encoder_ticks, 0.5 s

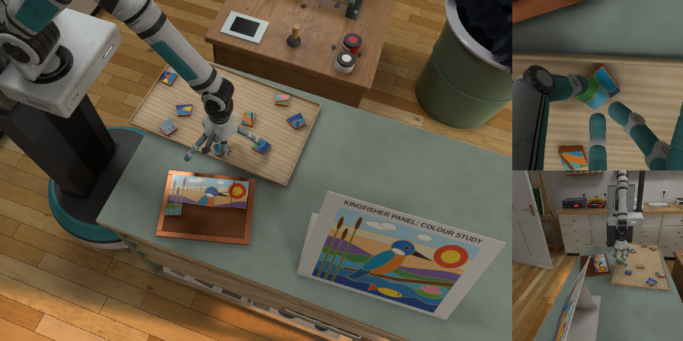R joints -3 35 107 0 38 -122, 575 32 50, -1 0 -100, -58 81 0, 29, tips 0 -28 146, 112 -36 129, 11 16 147, -12 16 147, -112 -36 129. Torso joints 683. Base. Camera 842 -515 1113, -11 42 -90, 94 34 4
2009,2447,3262,2050,2486,656,29,0,-28,146,112,-36,129,11,16,147,-12,16,147,-112,-36,129,683,0,0,2048

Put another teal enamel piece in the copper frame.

2007,2445,3267,2052,2479,568,31,0,-29,146,112,-36,130,13,18,147,-13,19,147,-112,-36,129,683,0,0,2048
